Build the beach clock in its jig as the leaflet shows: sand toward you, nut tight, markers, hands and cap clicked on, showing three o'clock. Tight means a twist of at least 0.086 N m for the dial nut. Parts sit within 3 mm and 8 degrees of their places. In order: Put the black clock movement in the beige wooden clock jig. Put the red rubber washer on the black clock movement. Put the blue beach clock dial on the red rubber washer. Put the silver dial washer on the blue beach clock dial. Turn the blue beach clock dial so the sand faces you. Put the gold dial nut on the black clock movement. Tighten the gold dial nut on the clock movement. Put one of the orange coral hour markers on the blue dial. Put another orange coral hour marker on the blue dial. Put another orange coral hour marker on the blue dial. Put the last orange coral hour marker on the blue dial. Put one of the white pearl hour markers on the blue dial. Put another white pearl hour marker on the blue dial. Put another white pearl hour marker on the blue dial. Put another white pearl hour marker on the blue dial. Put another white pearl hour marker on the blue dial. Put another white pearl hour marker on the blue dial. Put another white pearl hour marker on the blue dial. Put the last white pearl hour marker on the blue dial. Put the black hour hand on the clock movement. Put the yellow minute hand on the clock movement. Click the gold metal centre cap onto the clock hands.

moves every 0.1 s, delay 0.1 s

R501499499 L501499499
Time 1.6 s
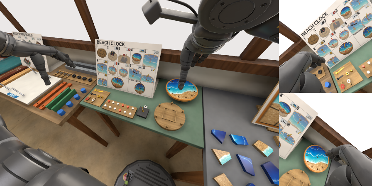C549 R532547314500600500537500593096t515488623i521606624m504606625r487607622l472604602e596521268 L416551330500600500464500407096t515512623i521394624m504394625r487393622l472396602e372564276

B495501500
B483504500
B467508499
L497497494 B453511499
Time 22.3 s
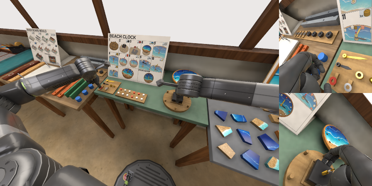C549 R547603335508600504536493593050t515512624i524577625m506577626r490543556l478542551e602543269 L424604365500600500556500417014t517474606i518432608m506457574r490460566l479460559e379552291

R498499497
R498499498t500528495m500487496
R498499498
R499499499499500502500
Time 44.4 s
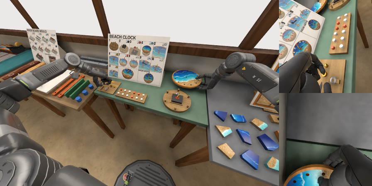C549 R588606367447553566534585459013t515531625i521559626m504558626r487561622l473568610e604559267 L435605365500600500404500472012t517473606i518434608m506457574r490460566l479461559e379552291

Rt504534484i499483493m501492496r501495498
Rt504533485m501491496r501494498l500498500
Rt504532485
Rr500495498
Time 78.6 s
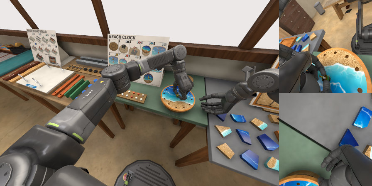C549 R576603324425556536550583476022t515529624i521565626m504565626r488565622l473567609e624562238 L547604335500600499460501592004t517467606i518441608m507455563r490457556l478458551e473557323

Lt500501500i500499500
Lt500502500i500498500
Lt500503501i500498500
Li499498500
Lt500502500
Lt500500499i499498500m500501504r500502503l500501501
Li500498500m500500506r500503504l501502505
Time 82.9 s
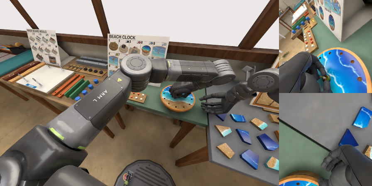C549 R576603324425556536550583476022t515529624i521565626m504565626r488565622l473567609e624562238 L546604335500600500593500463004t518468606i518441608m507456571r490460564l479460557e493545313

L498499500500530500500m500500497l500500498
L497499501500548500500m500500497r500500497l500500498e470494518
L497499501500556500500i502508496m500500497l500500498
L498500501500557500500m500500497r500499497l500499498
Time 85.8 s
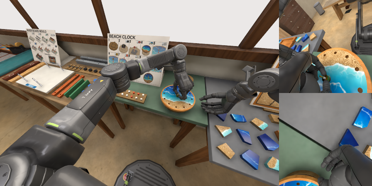C549 R576603324425556536550583476022t515529624i521565626m504565626r488565622l473567609e624562238 L547603335500600499460501592004t517467607i519441608m507455563r490457556l478458551e473556323

Lr500501500
Lt500502500i500498500
Lt500502500i500497500
Lt500503500
Lt500503500
Lt500502500i499498500m500500501
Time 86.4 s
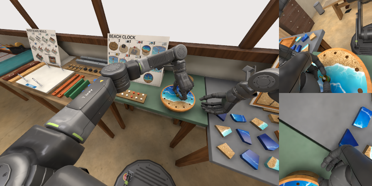C549 R576603324425556536550583476022t515529624i521565626m504565626r488565622l473567609e624562238 L547603335500600500460500592011t517472607i518437608m507455563r490458556l478458551e473556324

Lt500499500m500501505r500502503l500501501
L498499500500499500500m500500506r500501506l501502505
L498500500500482500500t501498500m500500506r500501505l500502504
L498500500500461500500m499500506r500500503l501502504
L497499501501447499500r500500502l501502503e443501512
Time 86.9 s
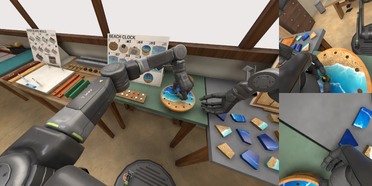C549 R576603324425555536550583476022t515529624i521565626m504565626r488565622l473567609e624562238 L546604335499600500447499585010t517470607i518436608m507456569r490460561l478460555e465558326

L498498501500443499500m500501504r500500502l501501503
L499498500500447499500m500500502r500500502e457483505
L499499499500453499500r500500502
L499498499500456499500r500500502l500499501e479473501
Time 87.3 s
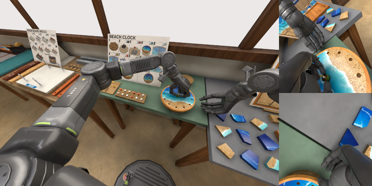C549 R577603324425556536550583476022t515529624i521565626m504565626r488565622l473567609e625562238 L547604336499600500404499527009t518470607i518435608m506457574r490460564l479462558e448552328

L498498499500459499500r500500502
L498499499500460499500l500499501e495487500
L498499499500459499500e502499500
L498500499500456499500
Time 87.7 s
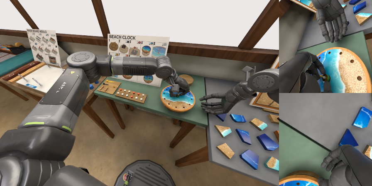C549 R576603324425556536550583476022t515529624i521565626m504565626r488565622l473567609e625562238 L546604335499600500404499471009t518470607i518435608m506456574r490460566l479461559e445546328

L499498500500454500500
L499499499500449500500
L499498499500446500500e539497497
L499499498501443500500
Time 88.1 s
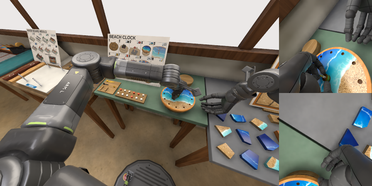C549 R577603324425556536550583476022t515529624i521565626m504565626r488565622l473567609e625562238 L546604336500600499441500419009t518470607i518435608m506456574r490460566l479461559e454546328

L499499499501442501500e550500491
L498500498500443501500
L498499498500442501500e551503484
L498500497499442501500i500501499e551490480
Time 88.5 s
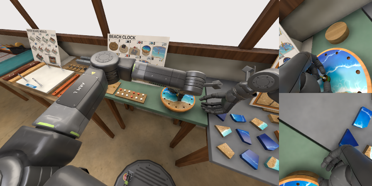C549 R576603324425556536550583476022t515529624i521565626m504565626r488565622l473567609e624562238 L545604335501600500515500401009t518470607i518435608m506456574r490460566l479461559e473547324

L499498497500442501500e548490478
L499498498500443501500
L499499498500445500500e538503478
L499499498500460500500e527496482
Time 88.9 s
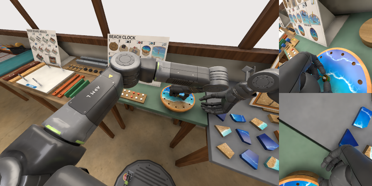C549 R576603324425556536550583476022t515529624i521565626m504565626r488565622l473567609e624562239 L545604335500600500581500441009t518470607i518436608m506456574r490460566l479461559e490546316

hold
hold
Lt500499499i500501500
Lt500495499i501505500
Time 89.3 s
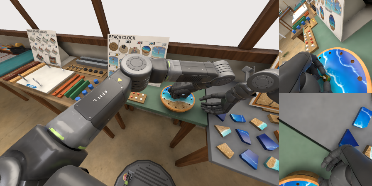C549 R576603324425556536550583476022t515529624i521565626m504565626r488565622l473567609e624562239 L545604335500600501593500464009t518470607i518436608m506456574r490460566l479461559e493544314

Lt500495500
Lt500501500i501505500
Li500505500
Lt500499499i500502499
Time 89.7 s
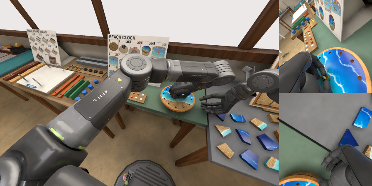C549 R576603324425555536550583476022t515529624i521565626m504565626r488565622l473567609e624562239 L545604335500600501593500463006t518469607i519440608m506456574r490460566l479461559e493544314

Lt500494497i500504497m500500497r500500497l500500498
Lt501491496i501505496l501500497
L499499500500501500500m500500497r500500497
L498499500500517500500t501492497i502507497m500500497r500500497l501499498
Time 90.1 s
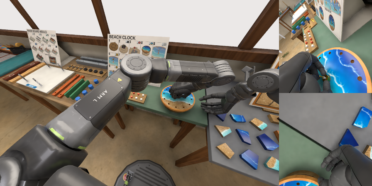C549 R576603324425555536550583476022t515529624i521565626m504565626r488565622l473567609e624562239 L546604335500600500593500463004t518468606i518441607m506456571r490460563l479461557e493544314

L498499501500538500500i501508497m500500497r500500497l501499498e477496514
L497499501500553500500t500493497m500500497l500500498e466497520
L498499501499556500500m500500497r500500497l500500498
L498499501500557500500
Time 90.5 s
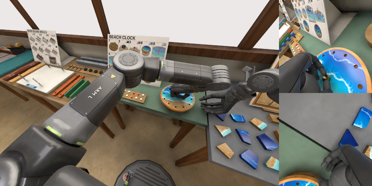C549 R576603324425555536550583476022t515529624i521565626m504565626r488565622l473567609e624562239 L545604335500600500562500422004t518467606i518441608m506456568r490460561l479460555e481543320

L499499501500557500500m500500497r500499497l500499498
L499499500500556500500
L499500500500557500500m500500497r500499498l500499498
L499500500500557500500
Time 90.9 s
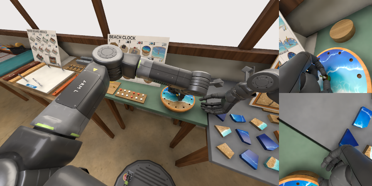C549 R576603324425555536550583476022t515529624i521565626m504565626r488565622l473567609e624562239 L546604335499600500489500401004t518467606i518441608m506456565r490459558l479459552e463540326

L500500500499557500500e454502507
L500499500499554499500i502508496m500499499r500499499l500499499
L500499499499549499500
L500500499499545499500
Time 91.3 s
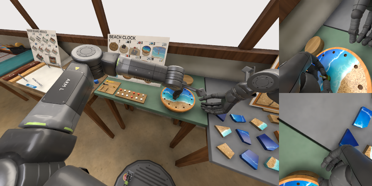C549 R577603324425556536550583476022t515529624i521565626m504565626r488565622l473567609e625562238 L546604336499600500423500436004t518467606i518441608m506456563r490458556l478458551e448541328

L500500499499543499500
L500499499499540499500
L500499498500539499500
L500499498500540500500e509532501
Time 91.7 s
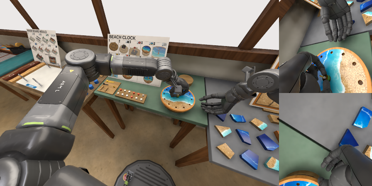C549 R577603324425556536550583476022t515529624i521565626m504565626r488565622l473567609e625562238 L546604336500600500401500488004t518467606i519441608m506455563r490458556l478458551e445546328

L500500498499542500500
L500500498499546500500
L499500498500553500500
L499500498500556500500
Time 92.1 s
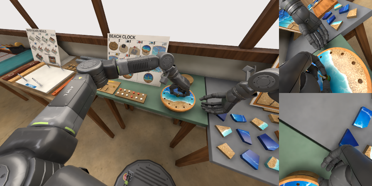C549 R576603324425556536550583476022t515529624i521565626m504565626r488565622l473567609e625562238 L547603335500600500412500547004t517467606i519441608m506455563r490458556l478458551e455556327

L499499497500557500500
R499499499 L499499497500542500500
L498499498500521500500
hold
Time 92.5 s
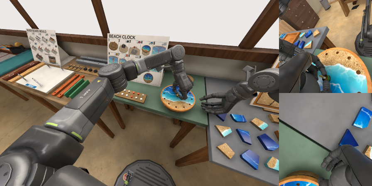C549 R576603324425556536550583476022t515529624i521565626m504565626r488565622l473567609e624562238 L547603335500600499458501591004t517467606i519441608m506455563r490458556l478458551e472557323

hold
hold
Lt501496498i500506496r500499500
Lt500499499i500501499r500499500
Lt500501500i500499500r500501500
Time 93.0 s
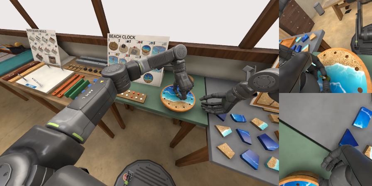C549 R576603324425556536550583476022t515529624i521565626m504565626r488565622l473567609e624562238 L547603335500600499460501592004t517467606i518441608m506455563r490457556l478458551e473557323

Lt500502500i500498500r500501500
Lt500503501i500498500
Lt500503501i500497500
Lt500503500
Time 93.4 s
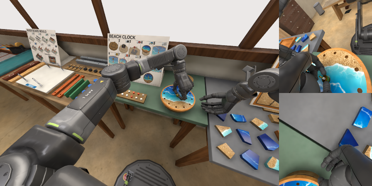C549 R576603324425556536550583476022t515529624i521565626m504565626r488565622l473567609e624562238 L547603335500600499460500592008t517470607i518438608m506455563r491458556l478458551e473557323

Li500498500m500500501
Lt501499499m500501505r500501504l500501501
Lm500502507l501502505
L499499499500493500500i499500500m500502508r500501507l500502504
